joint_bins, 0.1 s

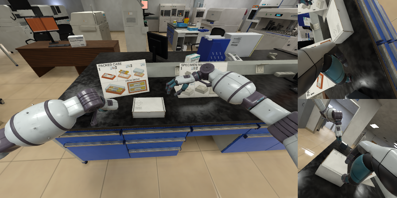R joints 78 50 -52 80 125 -70 -73, 758 -228 164, 4 43 -90, 5 90 43, 40, tips 21 28 153, 30 88 155, 6 88 155. L joints 72 54 -60 123 34 -74 -17, 685 235 115, 46 54 -71, -48 82 31, 16, tips 21 -33 153, 23 -83 155, 9 -54 93. Torso joints 483. Base. Camera 197 -7 624, 74 -7 -67, -9 -100 0

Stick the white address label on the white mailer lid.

128 128 128 128 128 128 128 86 128 128 128 128 128 128 128 128 128 128 135 126 129 129 135 113 19 128 127 128 128 129 128 128 128 128 128 128 128 128
